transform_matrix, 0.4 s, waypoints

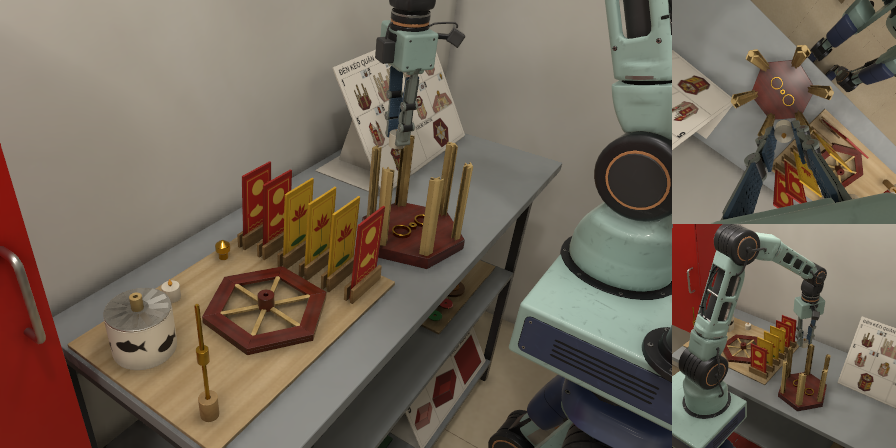R 456 -111 1061, 0 0 -100, -85 52 0, 28. Base. Camera -48 745 1501, 50 -67 -55, -79 -61 4
matrix: -0.522 -0.853 0.003 0.456 -0.853 0.522 0.003 -0.111 -0.004 -0.001 -1.000 1.061; gripper: 0.028
base: 0.000 0.000 0.000

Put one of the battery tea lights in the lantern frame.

matrix: -0.506 -0.863 0.001 0.418 -0.863 0.506 0.004 -0.178 -0.004 0.001 -1.000 1.058; gripper: 0.021
